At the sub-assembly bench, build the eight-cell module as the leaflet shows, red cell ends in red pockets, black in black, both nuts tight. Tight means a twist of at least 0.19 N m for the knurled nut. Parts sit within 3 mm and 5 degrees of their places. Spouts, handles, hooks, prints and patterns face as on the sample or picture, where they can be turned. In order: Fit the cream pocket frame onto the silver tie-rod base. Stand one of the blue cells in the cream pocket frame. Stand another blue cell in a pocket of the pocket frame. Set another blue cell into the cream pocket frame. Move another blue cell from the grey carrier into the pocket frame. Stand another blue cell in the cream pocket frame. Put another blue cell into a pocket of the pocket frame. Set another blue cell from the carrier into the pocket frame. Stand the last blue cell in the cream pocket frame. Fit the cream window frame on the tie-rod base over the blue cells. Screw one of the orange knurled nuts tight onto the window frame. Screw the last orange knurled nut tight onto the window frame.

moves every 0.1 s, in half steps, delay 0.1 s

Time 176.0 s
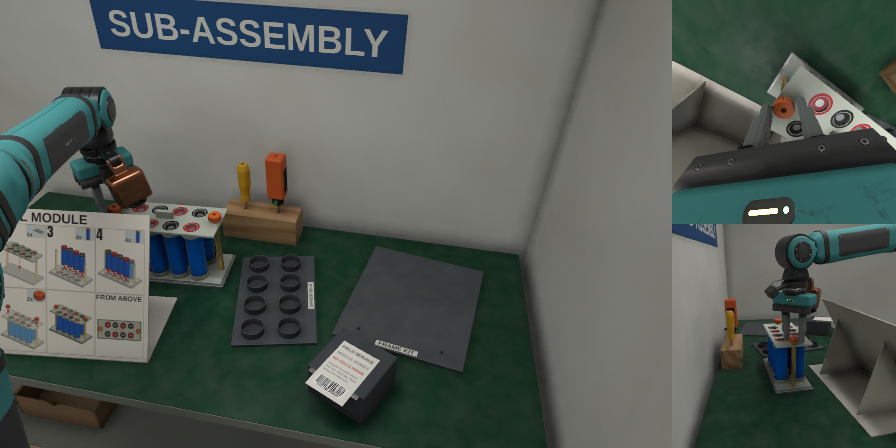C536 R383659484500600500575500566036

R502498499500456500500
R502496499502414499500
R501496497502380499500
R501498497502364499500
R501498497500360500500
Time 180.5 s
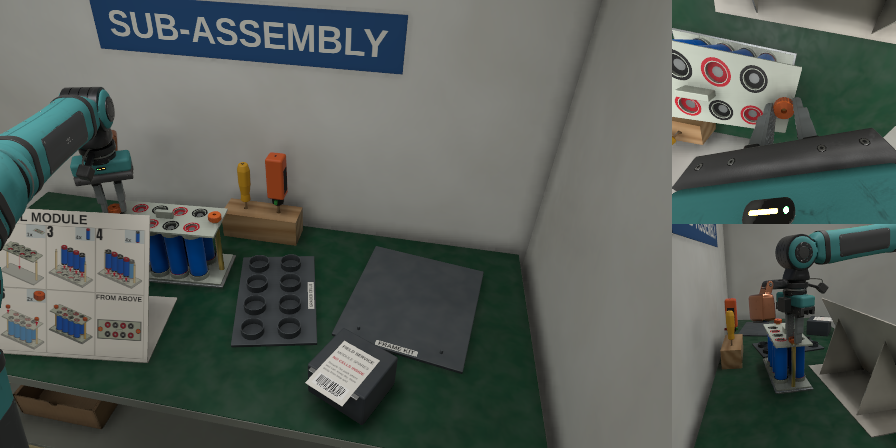C536 R383660484501600500402501479026

R502498499499646503500
R502498499501646502500
R502498499501646504500
R502498499501646504500
R502498499501646504500
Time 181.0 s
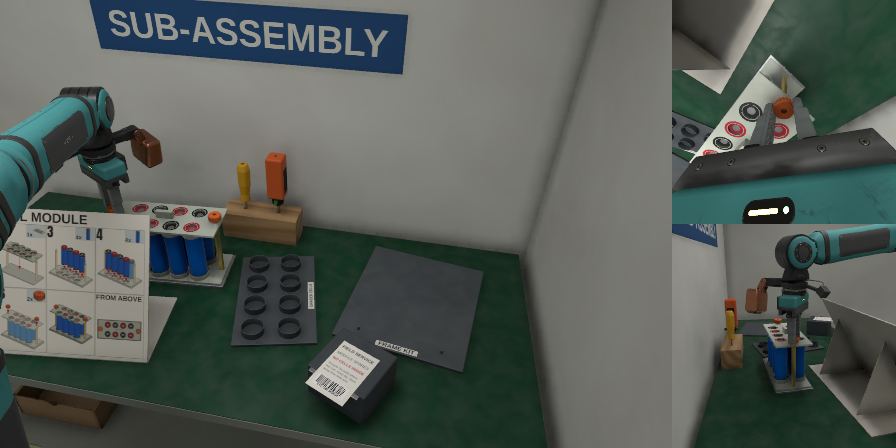C536 R382660484501600500431501572026

R502498499501646504500
R502498499503638503500
R502498499503602501500
hold
R502498499503522501500
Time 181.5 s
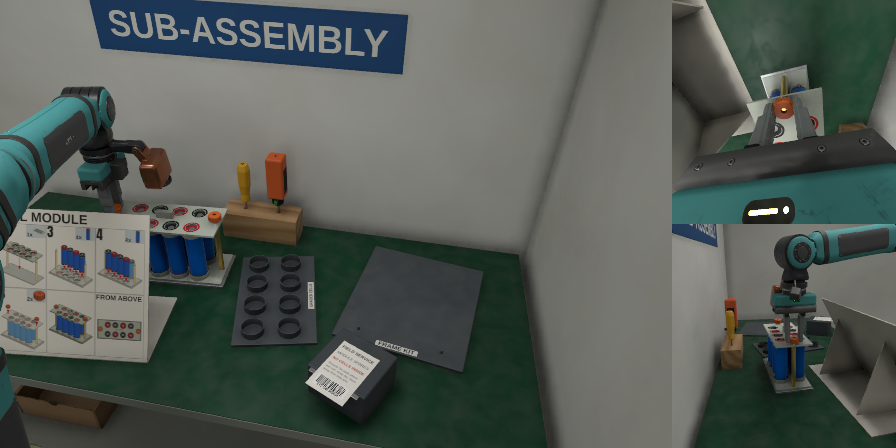C536 R382660484501600499514501599026

hold
hold
hold
R502498499503536501500
R502498499503572501500
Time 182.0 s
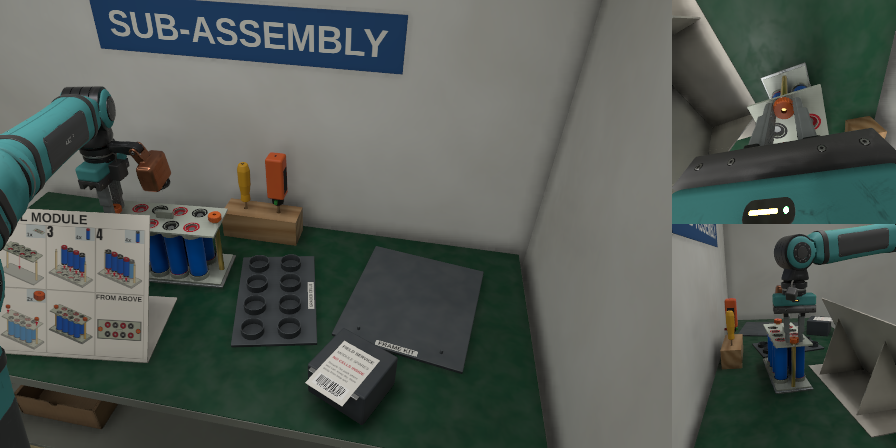C536 R382660484501600499519501598026

R502498499503602501500
R502498499503608501500
R501498497503582501500
hold
hold
